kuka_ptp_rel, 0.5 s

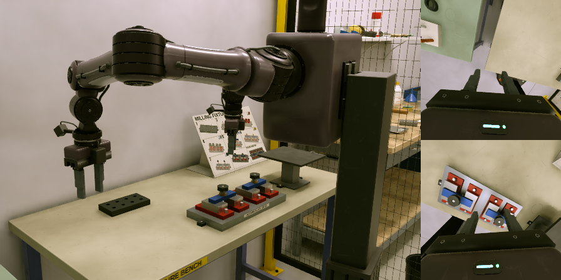R joints 103 60 -118 112 -72 0 119, 426 -279 1067, 0 0 -100, 37 -93 0, 58. L joints 114 67 -123 98 -77 7 119, 462 391 1108, 0 0 -100, 0 -100 0, 48. Torso joints 908. Base. Camera -318 1093 1500, 51 -83 -25, -85 -53 1

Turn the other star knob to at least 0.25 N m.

R: PTP_REL {A1 -0.33, A2 0.56, A3 -0.23, A4 -0.71, A5 0.34, A6 -0.19, A7 -1.25}
